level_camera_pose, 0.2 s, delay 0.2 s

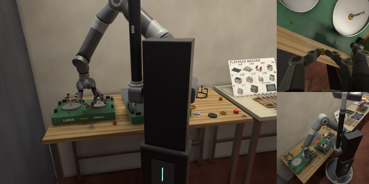R -320 522 1171, 4 100 2, 87 -5 50, 9, tips 0 -18 174, 30 95 176, 0 15 177, -30 95 176. Base. Camera 656, -1 36 93, 100 3 0
R420631543504600502587495550009t500500500i500500500m500500500r500500500 B500500500

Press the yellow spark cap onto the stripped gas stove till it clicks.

R408635550503600503582496557000t500532482m500452467r500499500
